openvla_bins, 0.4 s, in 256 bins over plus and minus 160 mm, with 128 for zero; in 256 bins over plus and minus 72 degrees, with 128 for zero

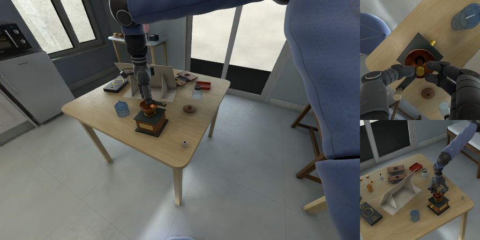R -159 -99 662, 0 73 68, -32 -65 69, 23, tips 0 -23 158, 15 22 160, -15 22 160. Base. Camera 555, 0 -74 -68

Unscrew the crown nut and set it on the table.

128 129 128 128 132 132 20 128 130 128 128 124 128 128 124 128 128 128 128
